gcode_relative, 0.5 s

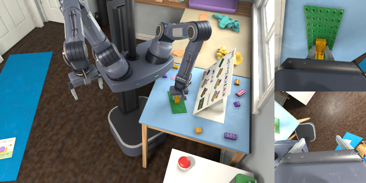R 300 -402 1181, 0 0 -100, 0 -100 0, 110. L 300 146 786, -16 8 -98, -44 -90 0, 31. Base. Camera 956 -507 1886, -58 31 -75, 50 86 -3

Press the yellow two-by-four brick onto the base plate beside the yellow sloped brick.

T1 G91 G1 X0.4 Y0.3 Z-0.1
T2 G91 G1 X-0.2 Y0.1 Z5.7 A0.2 B0.1 C0.0 S45.6
